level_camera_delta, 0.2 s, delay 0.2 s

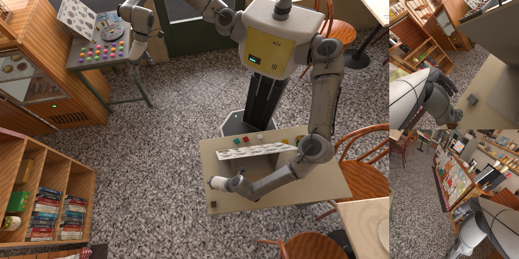R -319 714 698, 0 100 0, -58 0 -82, 104, tips 9 -10 133, 25 112 135, 6 113 135, -11 113 131. L 8 1134 239, 0 100 1, 95 0 -30, 39, tips 14 -23 134, 26 -78 135, 7 -79 135, -11 -43 71. Base. Camera 1268, -10 88 46, 99 11 0

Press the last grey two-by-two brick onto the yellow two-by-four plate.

R500500500 L471554518499474501501t500500500i500500500m500500500r500500500 B500500500
